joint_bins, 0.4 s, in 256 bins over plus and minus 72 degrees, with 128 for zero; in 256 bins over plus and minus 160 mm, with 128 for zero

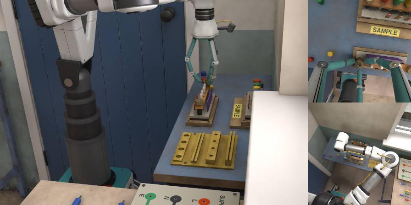R joints 109 34 -103 124 96 -80 -159, 492 -43 84, 1 0 -100, -38 -93 0, 28, tips 0 -20 200, 18 10 199, -18 10 199. Torso joints 278. Base. Camera 668 -1287 569, -25 88 -41, 97 25 -7

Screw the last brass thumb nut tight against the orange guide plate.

128 128 128 128 128 128 128 28 128 133 128 125 127 128 131 127 128 128 128 128 128
